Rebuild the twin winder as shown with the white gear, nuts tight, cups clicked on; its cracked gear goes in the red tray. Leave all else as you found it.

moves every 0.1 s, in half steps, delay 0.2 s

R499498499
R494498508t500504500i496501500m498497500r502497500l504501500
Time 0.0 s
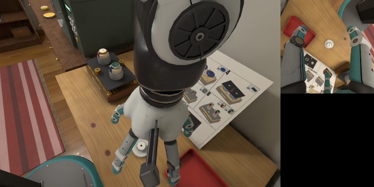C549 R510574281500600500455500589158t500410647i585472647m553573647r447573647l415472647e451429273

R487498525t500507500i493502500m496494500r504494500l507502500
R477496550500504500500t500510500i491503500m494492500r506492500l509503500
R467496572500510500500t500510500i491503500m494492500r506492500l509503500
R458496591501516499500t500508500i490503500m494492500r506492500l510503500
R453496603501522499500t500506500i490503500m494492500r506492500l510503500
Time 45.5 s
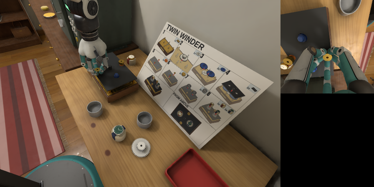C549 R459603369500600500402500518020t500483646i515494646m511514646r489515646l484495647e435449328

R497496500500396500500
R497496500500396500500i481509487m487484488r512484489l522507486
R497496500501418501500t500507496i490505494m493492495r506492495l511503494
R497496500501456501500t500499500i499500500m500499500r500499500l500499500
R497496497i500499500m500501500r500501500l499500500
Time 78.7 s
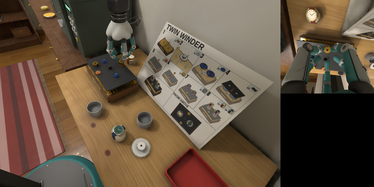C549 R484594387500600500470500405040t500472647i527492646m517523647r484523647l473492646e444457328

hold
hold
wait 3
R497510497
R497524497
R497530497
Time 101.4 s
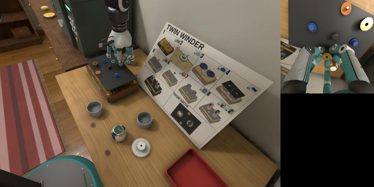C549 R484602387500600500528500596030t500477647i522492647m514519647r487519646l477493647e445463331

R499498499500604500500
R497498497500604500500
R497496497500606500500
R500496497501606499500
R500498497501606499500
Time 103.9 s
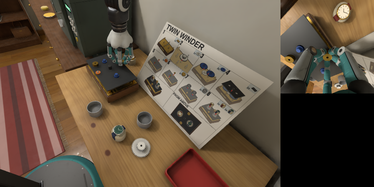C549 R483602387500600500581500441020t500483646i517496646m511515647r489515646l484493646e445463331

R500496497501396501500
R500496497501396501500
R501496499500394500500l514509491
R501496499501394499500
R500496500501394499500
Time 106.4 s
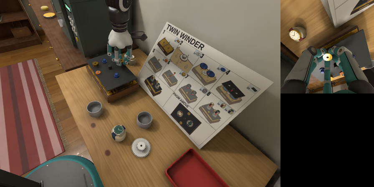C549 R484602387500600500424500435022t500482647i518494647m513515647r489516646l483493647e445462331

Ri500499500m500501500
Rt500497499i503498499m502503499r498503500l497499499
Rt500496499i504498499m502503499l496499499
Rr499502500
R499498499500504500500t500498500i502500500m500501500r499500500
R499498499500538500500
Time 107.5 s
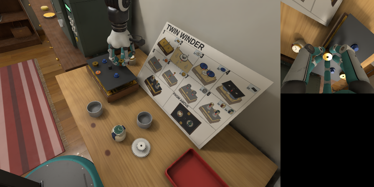C549 R484602387500600500400500497030t500477646i523493646m514519646r487518646l478493646e445462331

R500498497500604500500
R500496497500604500500
R500496497500606500500
R499498499500606500500
R497498497500604500500
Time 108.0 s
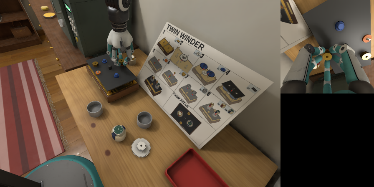C549 R484601387500600500449500586031t500477646i523493646m514519646r486519646l478493646e445462331

R497498497500604500500
R500496497500604500500
R500498497500604500500
R500498497501604499500
R499498499501604499500
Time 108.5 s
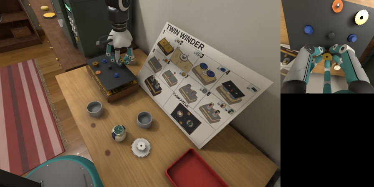C549 R484601387500600500533500594031t500477646i523493646m514519646r486519646l478493646e445462331

R499496499500604500500
R499496499501604501500
R499498496501604501500t500501500i499500500m499500500
R499498496500604500500t500504500i496501500m497497500r502497500l503501500
R500498497500600500500
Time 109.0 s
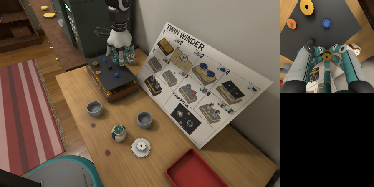C549 R484601387500600500599500516031t500477646i522493646m514519646r486519646l478493646e445462331

R499498499500570500500t500504500i496502500m498497500r502497500l503501500
Rt500504500i496502500m497497500r502497500l504501500
R500496497501470499500t500499500i495502500m497497500r502497500
R500496497501422499500i495501500m500501500r499500500l504501500
R499498496500400500500t500502499i498500499m499498499r501499499l501502499
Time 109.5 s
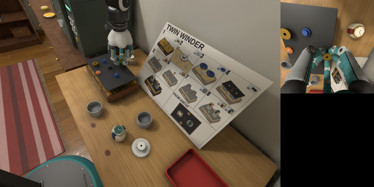C549 R484601387500600500599500485023t500481647i517495647m511516647r488516647l481493647e445462331

R497498497500396500500t500507497i492502495m496493496r505494496l507504496
R500498497500396500500t500511496i487503492m492488493r508489494l512506493
R500498497500396500500t500511495i485504491m491486491r509487492l515506491
R500496497500396500500
R500496497500394500500m491488492l513507492
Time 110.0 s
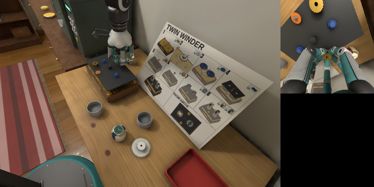C549 R483601387500600500562500578020t500483646i516496646m510515646r489514646l483492646e445462331

R501496499500394500500r509489492
R501496499501396499500i485502491l513508492
R500496500501396499500
R500496500501396499500
R500496500500396500500
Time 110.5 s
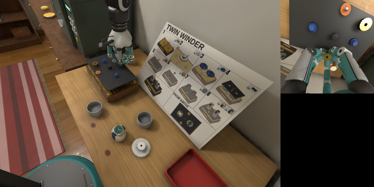C549 R483601386500600500470500596019t500482646i516496646m510515646r489514646l483492646e445462331

R500496500500394500500
R500496500501394499500
R500496500501396499500
R499496499500396500500
R499496499500396500500t500511494i485502492
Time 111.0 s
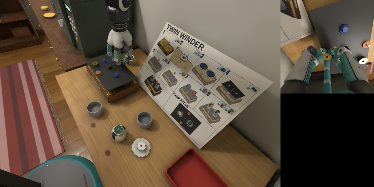C549 R484601386500600500408500538020t500482646i516496646m511514646r489514646l483493646e445462331

R499496499501396499500
R499498499501396499500
R499496499500400500500
R499496499500434500500
R499494499500474500500
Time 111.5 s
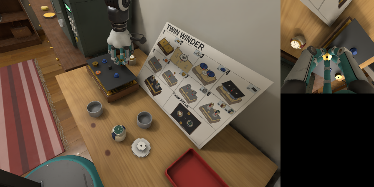C549 R484601386500600500415500447020t500483646i516496646m511514646r489515646l483493646e445462331

R499492499
R499490499
Rt500510495i487501494m490490493r508490494l511507494
Rt500508496i490500495m492492494r506492495l509506495
hold
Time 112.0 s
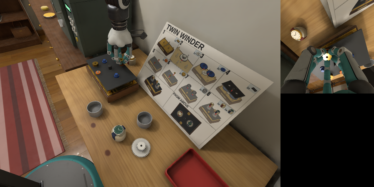C549 R484600387500600500422500437020t500483646i516496646m510515646r489515646l483493646e444461330

Rm492491494
hold
R503494489500502500500
R507492478500504500500
R512494465501506501500
R517496458501508501500
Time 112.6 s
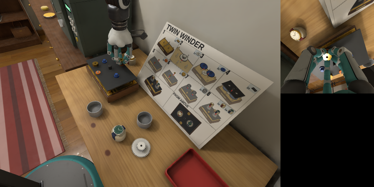C549 R484599385500600500421500438020t500483646i516496646m510515646r489515646l483493646e445460329

R518502454500510500500
R518506457499510499500
R512512471500508500500
R505518485
R500516494500502500500
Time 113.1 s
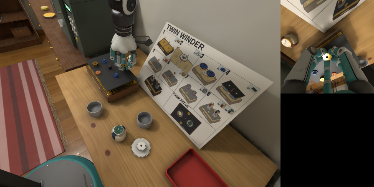C549 R489601375500600500417500445020t500483646i516496646m510515646r489515646l483493646e449459325

R499506496t500507497i492500497m493493495r505492496l508504496
R497500497t500503499i497500499m497497499r502497499l503502499
Rt500499500i501500500m501500500r500501500l499500500
hold
Rm500501499r500501499
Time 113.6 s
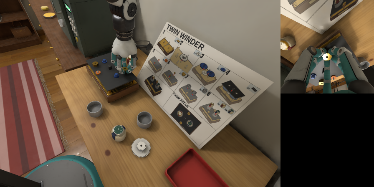C549 R489603374500600500416500446022t500482647i517496647m511516647r488516647l482493647e449460326

Rt500499499i501499499m500501499r499501499l499500499
Rt500497500i502499500m501502500r498502500l497499500
Rt500493500i507497500m504505500r496505500l493498500
Rt500492500i508497500m505506500r496506500l493499500
Ri506497500m504504500r497504500
R500498497
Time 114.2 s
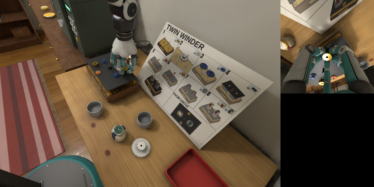C549 R489604374500600500416500446034t500475646i523493646m514521646r485521646l476491646e449460326

hold
hold
hold
R499478499
R497460497501508499500i499500500m499499500l501501500
R493460498501540499500t500504500i496501500m497496500r502497500l504502500
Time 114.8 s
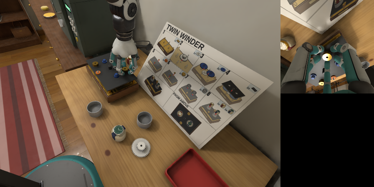C549 R489601375500600500416500446040t500472646i526492646m516522646r484522646l474491646e449459325

R489472499500576500500
R483482502499594501500
R481484503500596500500i497501499m498498499l502501499
R477488502500598500500t500504498i492502497m495494497r504495497l507502497
R476488503500598500500t500501501i500500501m500500501r501499501l501500501
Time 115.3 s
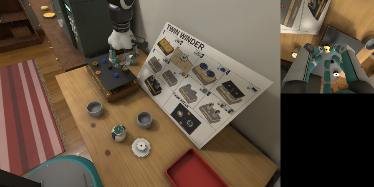C549 R486595375500600500400500508032t500476646i522493646m514519646r486520646l478493646e446453324

R476488503500598500500t500501499i497501499m498498499r502498499l502501499
R477490502500596500500t500498502i503499502m502503502r498502502l497499502
R474492501501596501500t500500501i502499501m502502501r499501501
R476492503501598501500t500500501
R476492503500598500500
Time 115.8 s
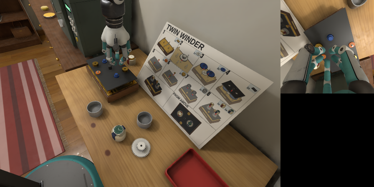C549 R480593376500600500444500583029t500477647i520493647m513518646r486518646l479493646e442450324

R474492501500598500500i501500500
R474494501500598500500
R476498503500594500500
R480506502500586500500
R487510501501572501500
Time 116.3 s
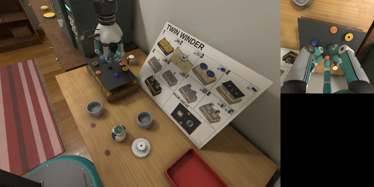C549 R473592378500600500538500592030t500477647i522493647m514518647r486519647l478493647e439449325

R493506498501542501500
hold
hold
hold
hold
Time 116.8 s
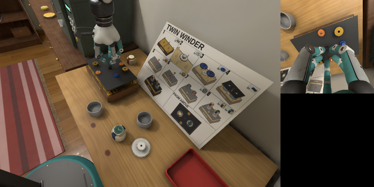C549 R471594378500600500561500579030t500477647i522493647m514518647r486519647l478493647e438449326

R499520496
R499538496
R497538497
R499526499
R499518499
R500512497t500502500i498501500m499498500r501499500l502501500
